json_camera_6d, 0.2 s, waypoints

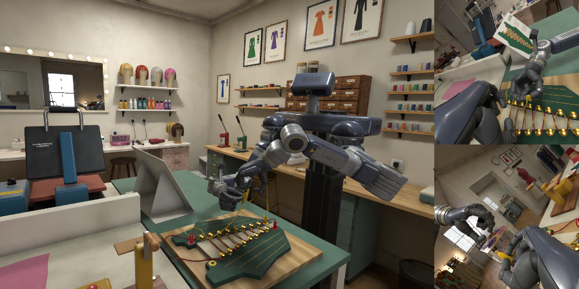R 100 196 858, 83 12 -55, -56 5 -83, 0, tips 18 37 106, 19 57 107, 6 45 63, -10 43 56, -22 42 51. L 107 159 794, -5 96 29, 92 15 -36, 10, tips 17 -29 107, 17 -65 108, 7 -43 74, -10 -41 66, -21 -39 59. Base. Camera 1380, 3 -99 -17
{"right": {"position": [0.100, 0.196, 0.858], "rotation": [0.071, -0.992, -0.104, -0.555, 0.047, -0.830], "gripper": 0.000, "thumb": [0.018, 0.037, 0.106], "index": [0.019, 0.057, 0.107], "middle": [0.006, 0.045, 0.063], "ring": [-0.010, 0.043, 0.056], "little": [-0.022, 0.042, 0.051]}, "left": {"position": [0.107, 0.159, 0.794], "rotation": [0.385, -0.247, 0.889, 0.922, 0.153, -0.357], "gripper": 0.010, "thumb": [0.017, -0.029, 0.107], "index": [0.017, -0.065, 0.108], "middle": [0.007, -0.043, 0.074], "ring": [-0.010, -0.041, 0.066], "little": [-0.021, -0.039, 0.059]}, "base": [0.000, 0.000, 0.000]}

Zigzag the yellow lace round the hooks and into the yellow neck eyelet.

{"right": {"position": [0.108, 0.191, 0.866], "rotation": [-0.065, -0.996, -0.066, -0.564, 0.091, -0.821], "gripper": 0.000, "thumb": [0.021, 0.058, 0.093], "index": [0.023, 0.038, 0.091], "middle": [0.006, 0.045, 0.062], "ring": [-0.011, 0.043, 0.057], "little": [-0.022, 0.042, 0.051]}, "left": {"position": [0.087, 0.164, 0.820], "rotation": [0.501, -0.169, 0.849, 0.864, 0.155, -0.479], "gripper": 0.010, "thumb": [0.017, -0.029, 0.106], "index": [0.017, -0.065, 0.108], "middle": [0.007, -0.044, 0.074], "ring": [-0.010, -0.041, 0.066], "little": [-0.021, -0.039, 0.059]}, "base": [0.000, 0.000, 0.000]}
